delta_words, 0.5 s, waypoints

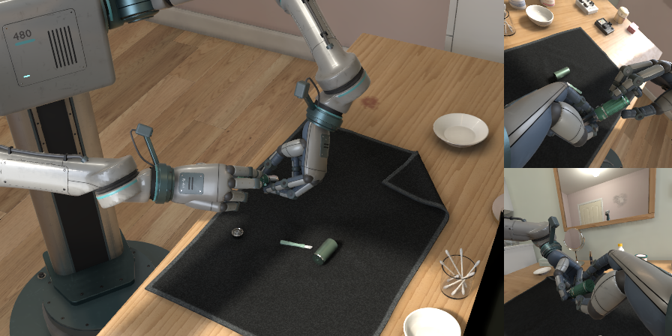R -55 836 998, 59 57 57, 80 -35 -48, 34, tips 15 23 122, 24 72 123, 7 72 123, -8 31 78, -19 32 71. L -14 876 1036, -83 55 6, -33 -56 76, 12, tips 14 -32 122, 24 -59 122, 6 -59 122, -8 -28 65, -17 -31 56. Camera 961, -3 63 78, 100 5 0

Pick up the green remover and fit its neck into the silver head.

R right 3 down 4 away 4 close 16t501515497i499492499m499492498r500499497l501500498 L right 0 close 12t503482493i499508498m500507497r500500498l500500501
